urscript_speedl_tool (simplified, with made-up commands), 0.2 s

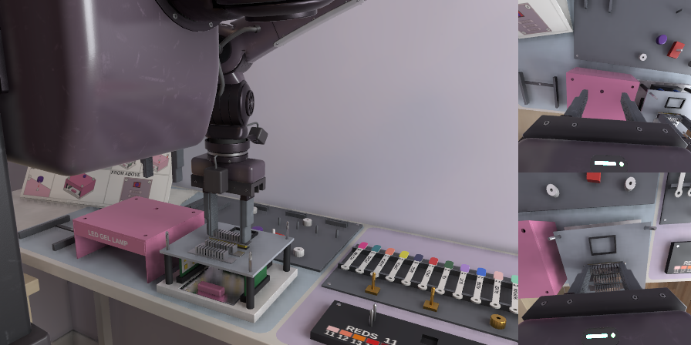R -47 284 670, 0 100 0, 88 0 -47, 52. L -187 233 832, 0 100 0, 89 0 -46, 61. Base. Camera 375, 0 27 96, 100 -1 0

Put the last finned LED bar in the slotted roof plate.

right: speedl(in_tool([0.003, 0.003, 0.016, 0.00, 0.00, 0.00]), a=5)
right: rq_move(157)
left: speedl(in_tool([0.000, 0.000, 0.000, 0.00, 0.00, 0.00]), a=5)
left: rq_move(114)
set_base([0.000, 0.000, 0.00])
